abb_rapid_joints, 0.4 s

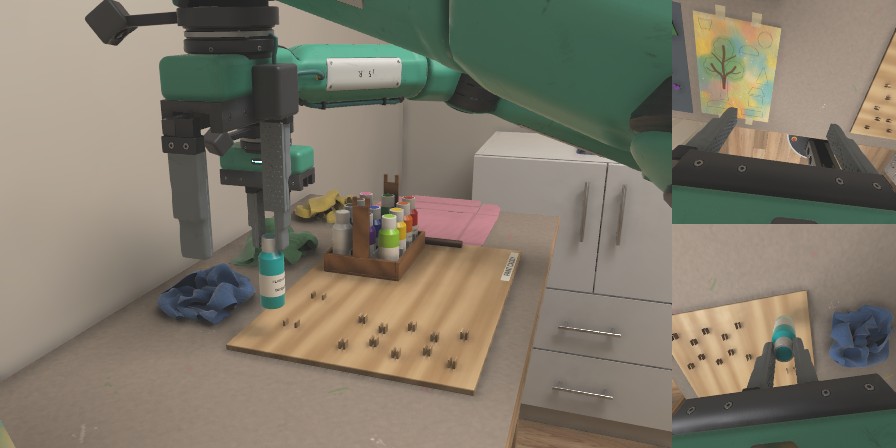R joints 110 -3 -99 59 -68 92 -30, 645 105 970, 0 0 -100, 100 1 0, 22. L joints 152 57 -130 96 121 -102 31, 510 409 1099, 0 0 -100, 0 -100 0, 110. Torso joints 464. Base. Camera 264 827 1242, 35 -89 -30, -93 -37 -1
T_ROB_R: MoveAbsJ [110.1,-2.7,-98.6,59.3,-68.0,92.3,-29.6], vmax, fine, tool0;
T_ROB_R: g_MoveTo 22.0;
T_ROB_L: MoveAbsJ [151.9,57.3,-129.6,96.5,121.0,-102.4,31.4], vmax, fine, tool0;
T_ROB_L: g_MoveTo 110.0;
Set_torso [464.4];
Set_base [0.0,0.0,0.0];

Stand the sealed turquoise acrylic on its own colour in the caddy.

T_ROB_R: MoveAbsJ [115.8,5.5,-97.2,64.6,-64.7,97.0,-31.5], vmax, fine, tool0;
T_ROB_R: g_MoveTo 15.8;
T_ROB_L: MoveAbsJ [151.9,57.2,-129.6,96.4,121.1,-102.4,31.4], vmax, fine, tool0;
Set_base [0.1,0.2,0.0];
